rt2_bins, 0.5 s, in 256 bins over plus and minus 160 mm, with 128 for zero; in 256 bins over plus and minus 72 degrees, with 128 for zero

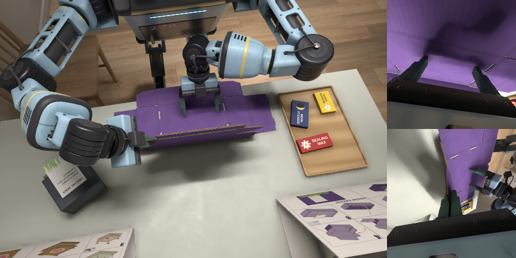R 551 -130 167, -27 46 -84, -95 1 32, 2. L 398 32 18, 42 -1 -91, 3 100 0, 100. Base. Camera 820 -48 784, -42 5 -91, 16 99 -2

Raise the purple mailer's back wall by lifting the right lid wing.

0 151 127 119 129 142 128 255 128 128 128 128 128 128 24 128 128 128
